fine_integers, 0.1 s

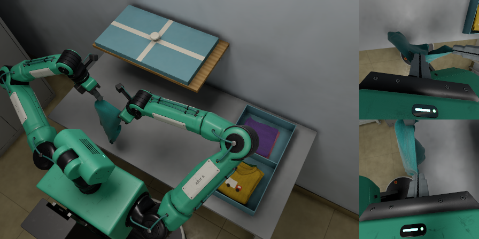R 363 106 362, -1 60 -80, 100 1 -1, 2. L 363 229 393, 5 -27 -96, -20 -95 25, 2. Base. Camera -51 -509 1452, 39 32 -86, 52 -85 -8
36304,10556,36199,-18435,-18572,-6033,169,36346,22889,39266,28627,-2781,1085,199,0,0,0

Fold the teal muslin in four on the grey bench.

35228,12189,35784,-18737,-18880,-5622,0,35255,24612,37792,28803,-1512,705,0,1,1,-1
